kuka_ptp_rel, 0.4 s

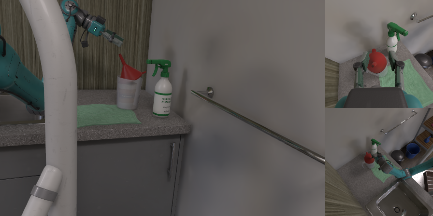R joints -20 50 99 -66 -107 43, 980 29 1219, 47 -76 -45, -88 -44 -18, 50. Camera -73 -598 1301, 90 34 -29, 38 -92 10

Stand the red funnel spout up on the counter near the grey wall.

PTP_REL {A1 -4.02, A2 1.01, A3 -11.93, A4 -8.71, A5 -0.12, A6 14.63}
